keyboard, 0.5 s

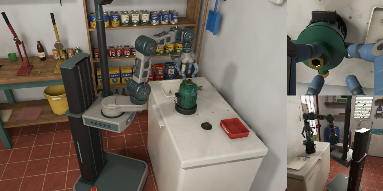R 289 666 1293, 9 100 -1, 50 -4 86, 62, tips 0 -41 157, 41 0 157, 0 41 158, -41 0 157. Base. Camera 927, 0 54 84, 100 -1 0

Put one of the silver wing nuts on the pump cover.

> a28 f39 w59 i5 q16 l11
